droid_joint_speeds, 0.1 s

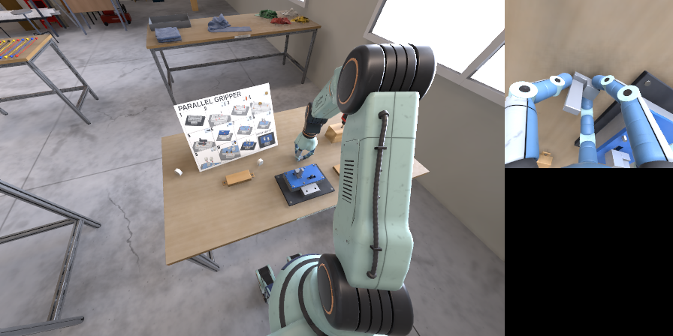R joints 23 35 99 6 40 152, 461 -205 22, 0 1 -100, -100 -1 0, 28, tips 0 -34 146, 16 4 150, -15 5 150. Torso joints 278. Base. Camera 41 187 658, 55 -19 -81, -32 -95 0

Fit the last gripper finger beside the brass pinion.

[0.00, -0.07, 0.01, 0.00, 0.05, 0.00, 0.91, 0.000, 0.000, 0.000, 0.000, 0.000, 0.000, 0.000, 0.000, 0.000, 0.000, 0.000, 0.000, 0.00]
